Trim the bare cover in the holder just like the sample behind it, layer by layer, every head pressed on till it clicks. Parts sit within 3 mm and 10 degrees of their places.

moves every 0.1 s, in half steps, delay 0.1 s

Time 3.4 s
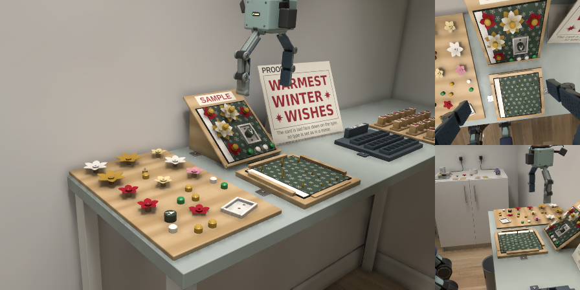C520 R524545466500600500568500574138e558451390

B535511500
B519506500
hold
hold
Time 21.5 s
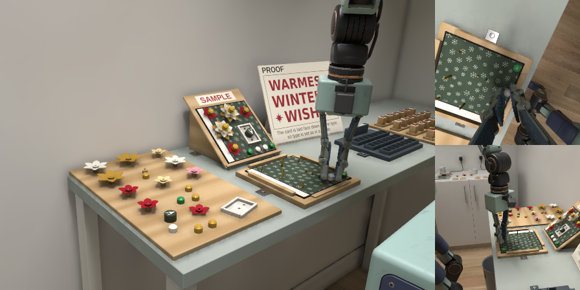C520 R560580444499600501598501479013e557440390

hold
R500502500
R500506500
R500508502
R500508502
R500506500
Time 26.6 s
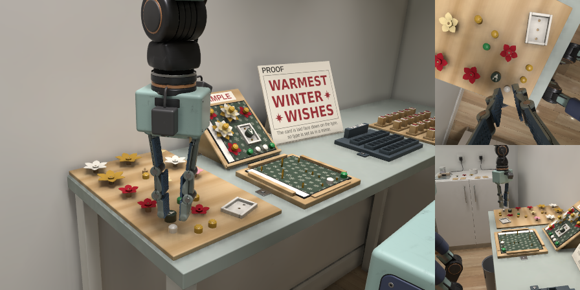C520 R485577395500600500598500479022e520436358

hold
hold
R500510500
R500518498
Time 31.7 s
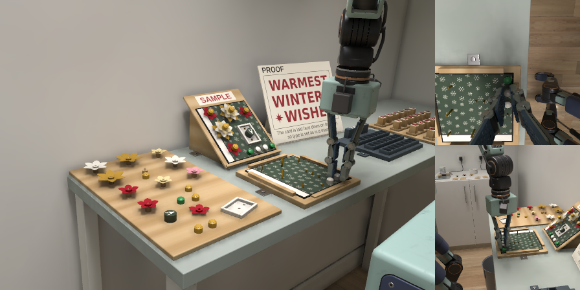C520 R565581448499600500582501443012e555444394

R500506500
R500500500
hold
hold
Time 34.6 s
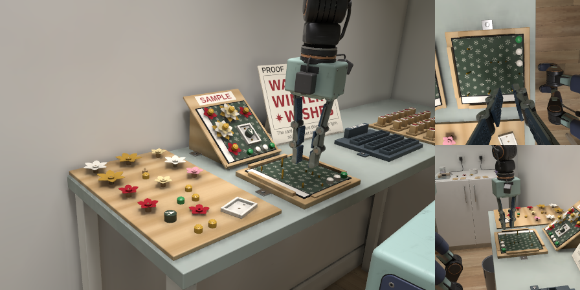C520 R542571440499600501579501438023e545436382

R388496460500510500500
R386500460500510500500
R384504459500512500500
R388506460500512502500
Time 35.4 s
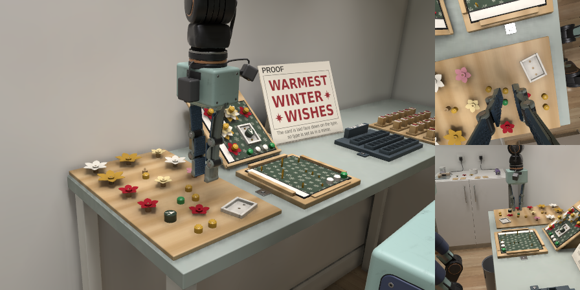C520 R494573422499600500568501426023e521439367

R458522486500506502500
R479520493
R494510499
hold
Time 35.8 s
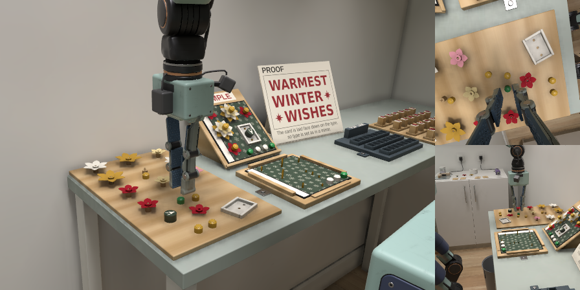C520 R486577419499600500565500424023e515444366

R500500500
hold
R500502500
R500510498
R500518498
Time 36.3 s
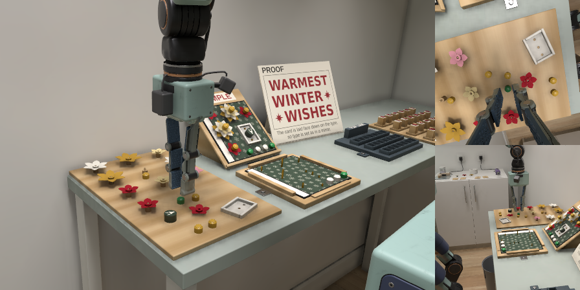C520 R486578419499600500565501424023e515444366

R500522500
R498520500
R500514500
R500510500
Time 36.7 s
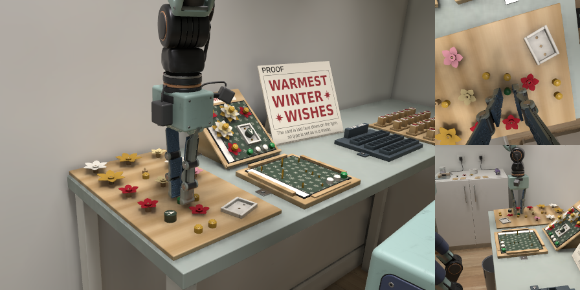C520 R486582419499600500565501424023e513446368

hold
hold
R500498500500500500477
hold
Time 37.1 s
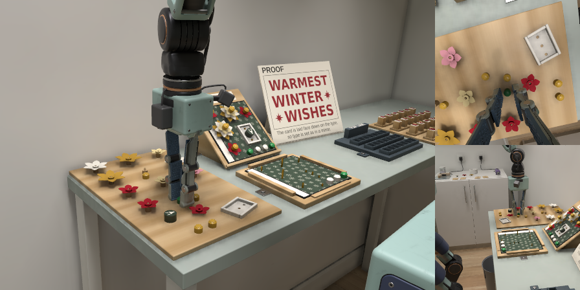C520 R486583419499600500565501424023e513447368

hold
hold
hold
hold
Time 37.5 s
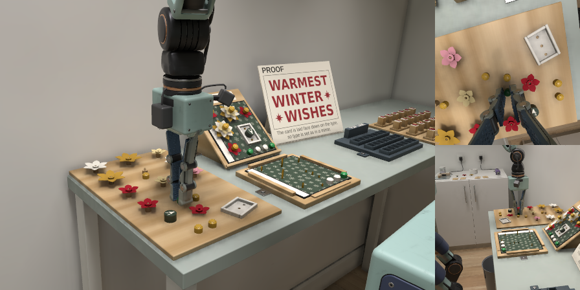C520 R486583419499600500565501424013e513447368

hold
hold
R500480500
R505460503
R536450511
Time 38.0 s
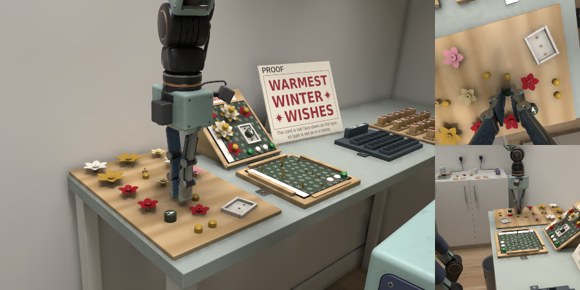C520 R486580419499600500565501424012e514446367

R571450522
R600462529
R617474535
R623486536
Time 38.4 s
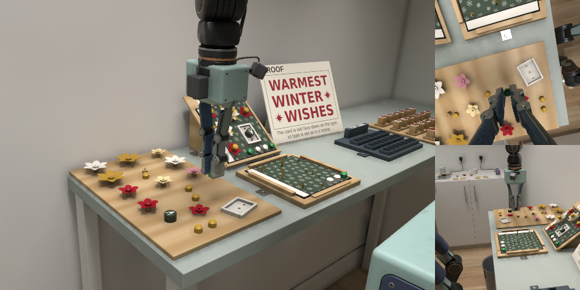C520 R503571424499600501565501424012e523438367

R621494536
R621500536
R623504536
R619512535
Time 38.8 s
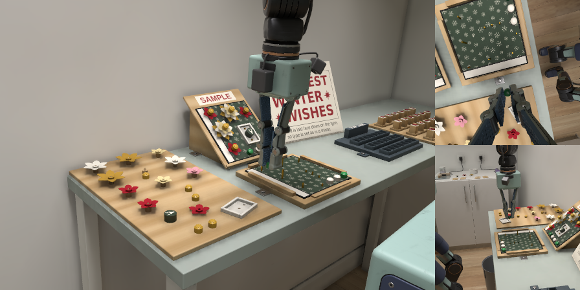C520 R530570432498600500565501424012e536434373

R614518532
R592528527
R565536520
R534536511
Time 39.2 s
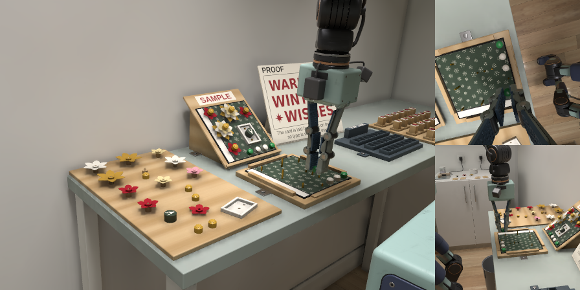C520 R552574439499600500565501424012e546436383

R512530503
R500516500
hold
hold
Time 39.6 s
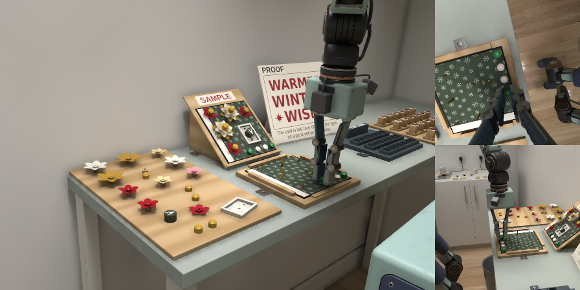C520 R555580440499600501565501424012e548440387

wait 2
R500502500
R500504500
R500506500
R500508500
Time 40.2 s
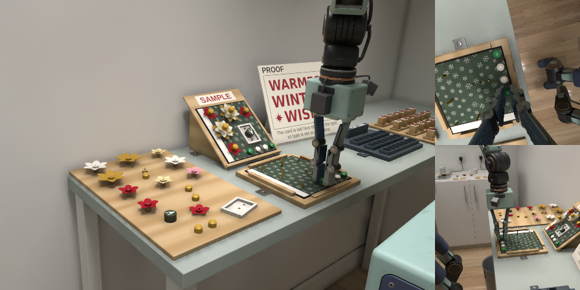C520 R555580440499600501565501424012e548440388

R500508500
R500506500
R500506500
R500506500
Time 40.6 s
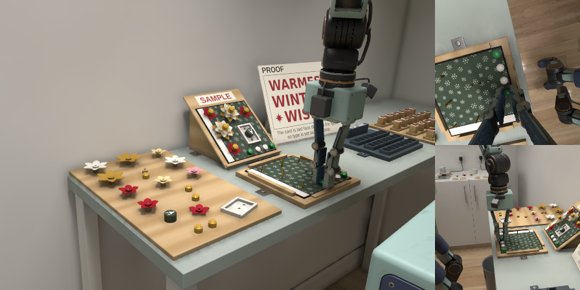C520 R555582440499600501565501424012e548441388

R500500500
hold
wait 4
R500506500
R500512500
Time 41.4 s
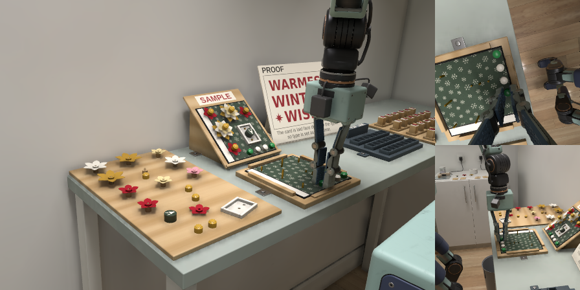C520 R555582440499600501565501424012e548441388

R500516500
R500520500
hold
hold
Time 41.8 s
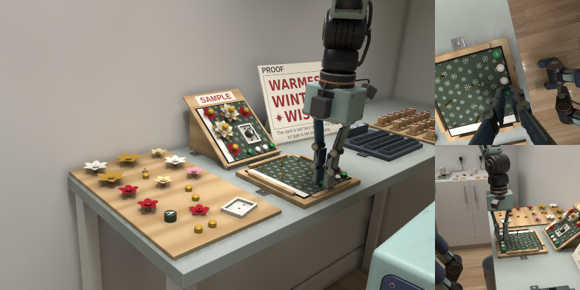C520 R555582440499600501565501424012e548441389

R500510500
R500502500498500500510
R500502500500502500509
hold
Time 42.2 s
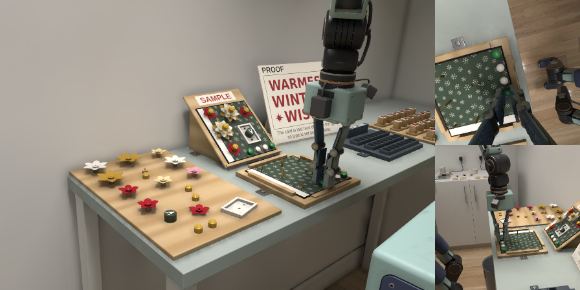C520 R555582440499600500565501424013e548441389

R500500498500500500500
R500498500
R500484500
R494466499500500500522
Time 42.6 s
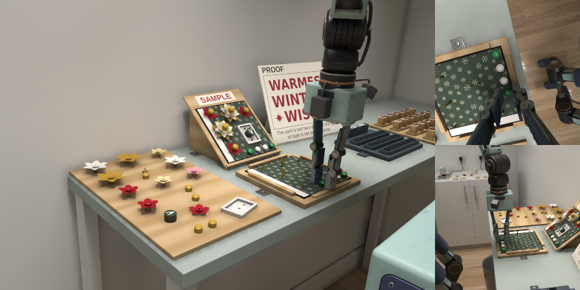C520 R555582440499600501565501424022e548441389

R470456487
R443456474
R417466461500502500500
R400476453500504500500
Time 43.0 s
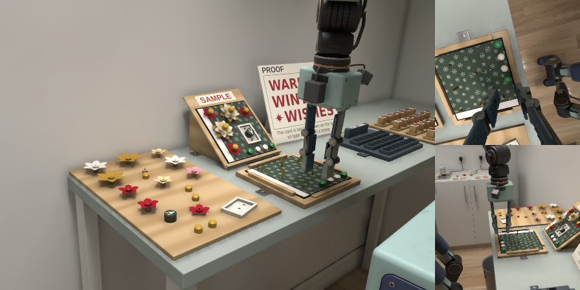C520 R549573437499600501565501424040e545436381

R396488452
R397494450498502500500
R396500452
R393504451500504500500
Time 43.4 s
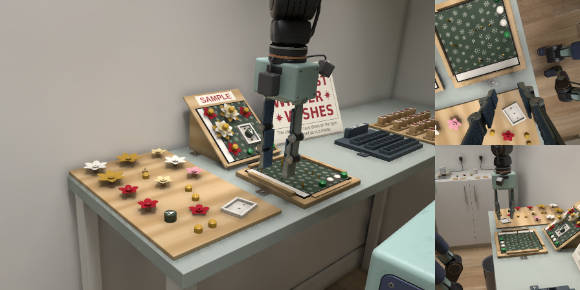C520 R527570426499600501563501422044e535433370

R398510452
R404514454500502502500
R421520462500502502500
R439524471
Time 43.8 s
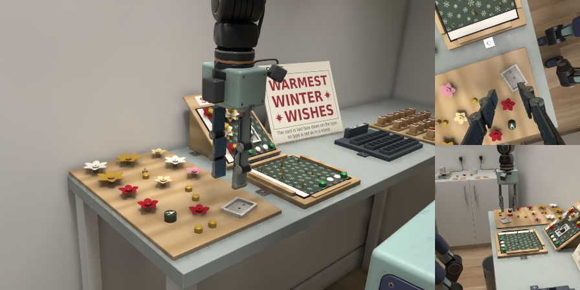C520 R505572415499600500561501421044e525434363

R463524483500502502500
R483520492
R492512498
R498504500500500500500
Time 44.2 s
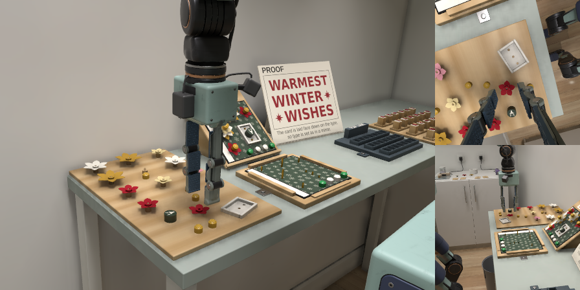C520 R495577411499600500560501420044e519438362

hold
hold
R500510500
R500520500
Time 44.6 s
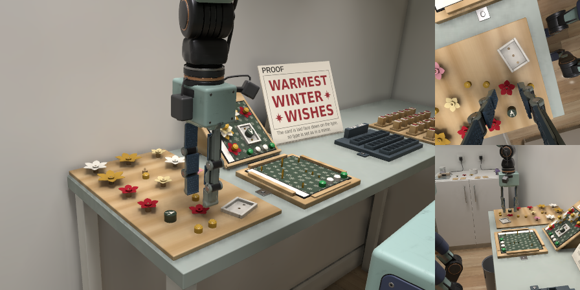C520 R495577411499600500560501420044e519438362

R500524500
R500522500
R500516500
R500510500
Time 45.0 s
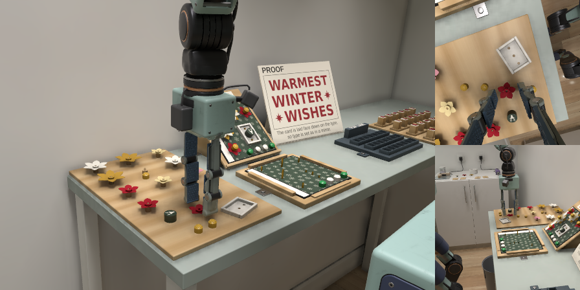C520 R495582411499600500560501420044e517441364

hold
hold
R500500500500500500485
hold
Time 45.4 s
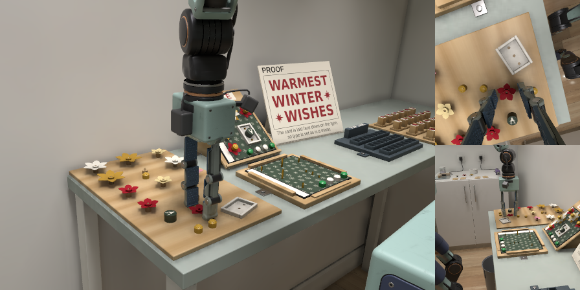C520 R495583411499600500560501420044e517442365

hold
hold
hold
R500500500500500500494
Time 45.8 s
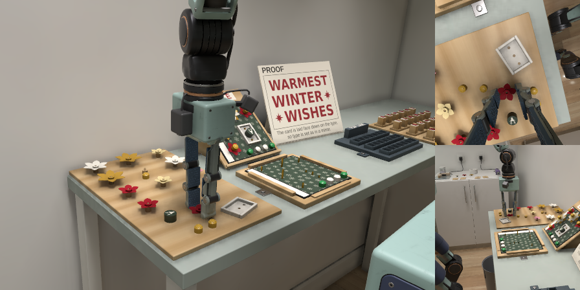C520 R495583411499600500560501420033e517442365

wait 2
R500482500
R503462505
R521450524
R544452548500504500500
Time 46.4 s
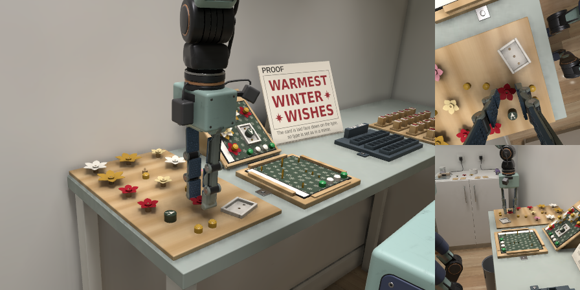C520 R496578412499600500560501420033e518439363

R563462569498508500500
R576474583498508500500
R579484587500508500500
R581490588500508500500
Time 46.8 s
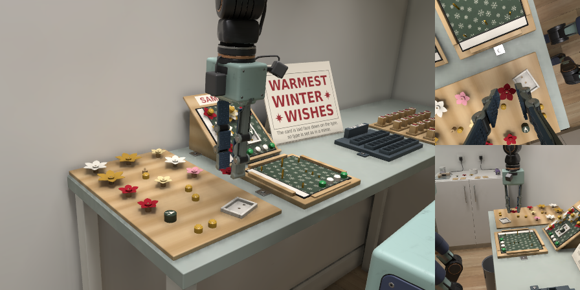C520 R510570428499600500556500417033e526437368

R581494588500510500500
R583500590502510500500
R581504590502510500500
R583508588502508499500
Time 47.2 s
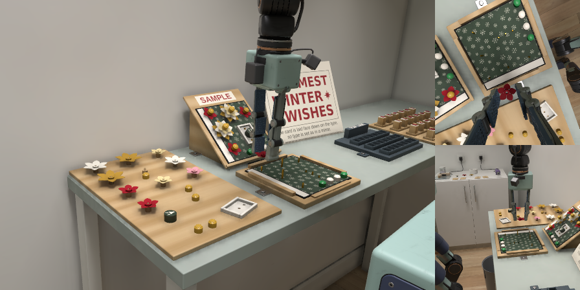C520 R528569447498600500550501413033e533441380

R580512586502508499500
R573516580502510500500
R560524566500508500500
R543530550502506500500
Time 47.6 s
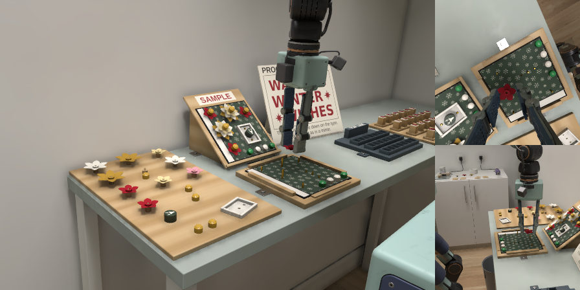C520 R545572465498600500544500410033e539449393

R522530526502504499500
R508524508502504499500
R500514500
hold
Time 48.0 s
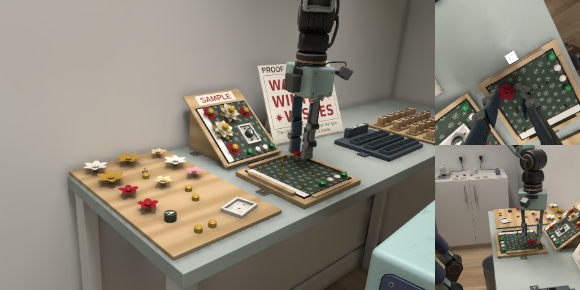C520 R549578470499600500541501409033e542456400

R500500500
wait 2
R500502500
R500504500500498500500
R500506500
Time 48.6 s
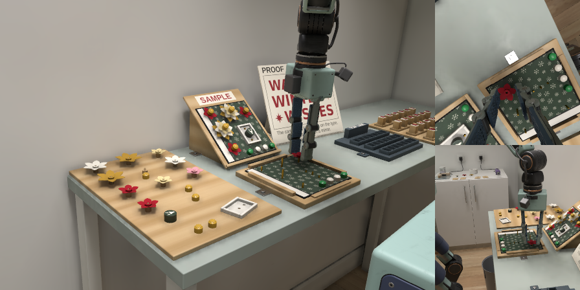C520 R549578470499600501541501409033e542456400

R500508500
R500508500
R500508500
R500508500
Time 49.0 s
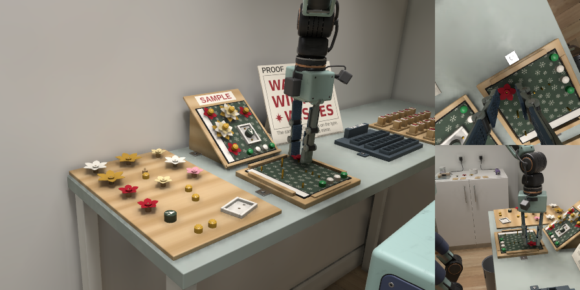C520 R549580470499600501542501409033e542457400

R500510500
R500510500
R500508500
R500500500
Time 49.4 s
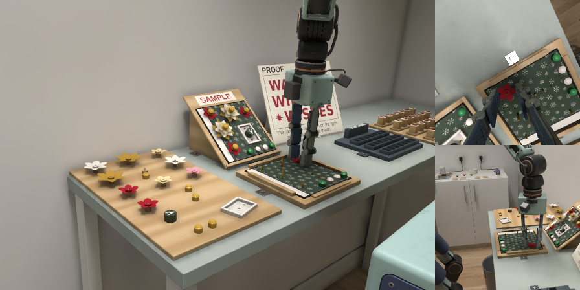C520 R549582470499600501542501409033e542458401

hold
hold
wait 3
R500500500500500500510
R500500500500500500506
